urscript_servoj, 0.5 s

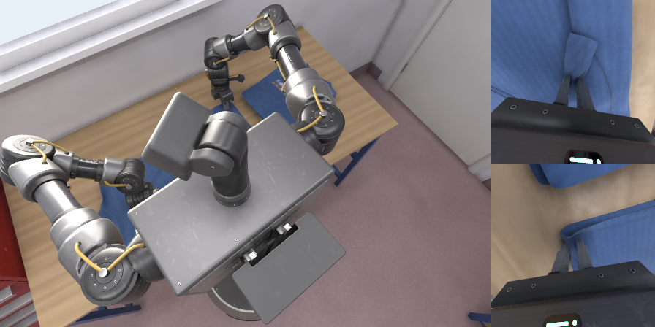R joints 88 29 -121 82 -60 6 60, 541 -285 14, -7 1 -100, -99 11 7, 15. L joints 89 13 -135 135 -55 -30 -106, 295 180 18, -1 0 -100, -78 62 1, 14. Torso joints 766. Base. Camera -104 75 1021, 33 -24 -91, -61 -79 -2
servoj([1.5314, 0.5095, -2.1163, 1.4394, -1.0404, 0.0969, 1.0543]) # right
rq_move(219) # right
servoj([1.5557, 0.2312, -2.3562, 2.3513, -0.9579, -0.5280, -1.8572]) # left
rq_move(223) # left
set_torso([0.766])
set_base([0.000, 0.000, 0.0000])

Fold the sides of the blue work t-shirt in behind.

servoj([1.5263, 0.5144, -2.1160, 1.4489, -1.0379, 0.0894, 1.0569]) # right
rq_move(233) # right
servoj([1.5537, 0.2329, -2.3533, 2.3387, -0.9549, -0.5227, -1.8699]) # left
rq_move(235) # left
set_base([0.000, 0.000, 0.0001])
